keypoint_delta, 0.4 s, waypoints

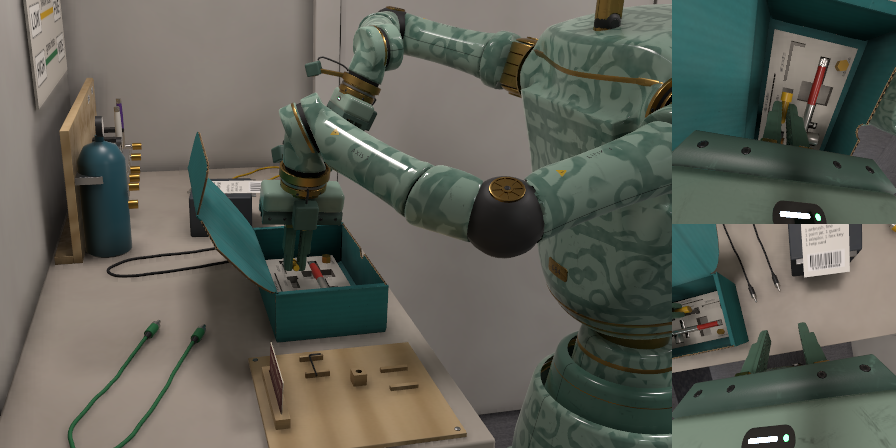R -12 338 1244, -41 91 -11, -23 1 97, 40. L -52 422 993, -10 98 16, 98 7 21, 8. Base. Camera 483, 1 34 94, 100 -2 0

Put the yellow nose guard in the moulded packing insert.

R501500499498500502498499502 L499508500495499499510500502 B500499500
